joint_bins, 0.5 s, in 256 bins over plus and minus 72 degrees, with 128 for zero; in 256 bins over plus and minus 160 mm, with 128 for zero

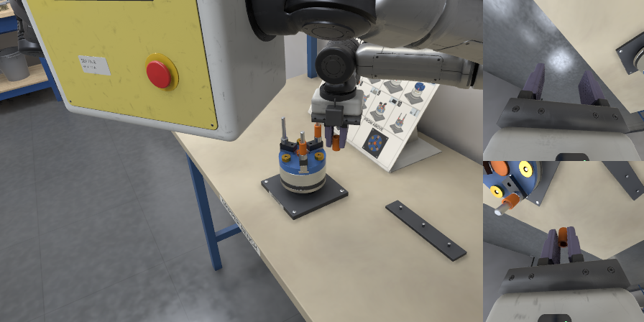R joints 53 51 -93 142 52 -90 84, 263 -179 240, -1 -1 -100, 14 -99 0, 16. L joints 44 60 -74 128 58 -85 65, 348 261 229, 0 0 -100, -1 -100 0, 60. Torso joints 596. Base. Camera -427 -365 698, 70 43 -58, 45 -88 -11

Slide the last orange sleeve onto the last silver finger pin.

137 95 138 107 144 116 135 0 128 128 128 128 128 128 128 162 128 128 128 128
